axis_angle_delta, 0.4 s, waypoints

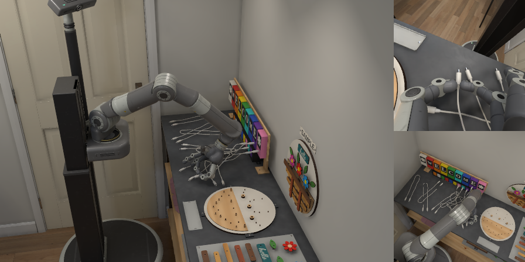R 488 -189 887, -60 -12 -79, -33 94 10, 4, tips 0 -16 158, 30 105 171, 0 11 161, -30 105 171. Base. Camera 215 -1890 2144, 13 85 -50, 99 -16 -1

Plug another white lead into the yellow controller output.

position: 1.0 2.7 2.3; rotation: 0.00 -0.02 -1.00 15.1; gripper: 0.0; thumb: 0.0 1.1 -0.6; index: 0.0 -0.8 0.4; middle: 0.0 -1.6 -1.1; ring: 0.0 -0.9 0.5
base: 0.0 0.0 0.0
